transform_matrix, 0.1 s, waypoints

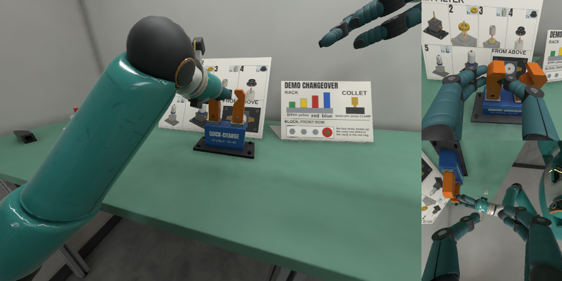R 472 5 263, -35 76 -55, -91 -42 0, 42, tips 0 -30 146, 12 29 147, -12 29 147. L 535 243 156, 91 24 -32, 26 -97 0, 15, tips 0 18 145, 12 -15 146, -12 -15 146. Base. Head 30 26. Camera 188 46 216, 78 45 -43, 50 -87 0
right matrix: 0.234 -0.906 -0.353 0.472 -0.498 -0.423 0.757 0.005 -0.835 -0.001 -0.550 0.263; gripper: 0.042; thumb: 0.000 -0.030 0.146; index: 0.012 0.029 0.147; middle: -0.012 0.029 0.147
left matrix: 0.310 0.259 0.915 0.535 0.083 -0.966 0.245 0.243 0.947 0.000 -0.321 0.156; gripper: 0.015; thumb: 0.000 0.018 0.145; index: 0.012 -0.015 0.146; middle: -0.012 -0.015 0.146
base: 0.000 0.000 0.000
head: 0.525 0.449

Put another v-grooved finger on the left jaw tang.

right matrix: 0.232 -0.906 -0.355 0.472 -0.500 -0.424 0.755 0.006 -0.834 0.002 -0.552 0.264; gripper: 0.041
left matrix: 0.312 0.258 0.914 0.524 0.082 -0.966 0.245 0.240 0.947 -0.001 -0.323 0.157; gripper: 0.024; thumb: 0.000 0.023 0.145; index: 0.012 -0.020 0.147; middle: -0.012 -0.020 0.146
head: 0.530 0.441
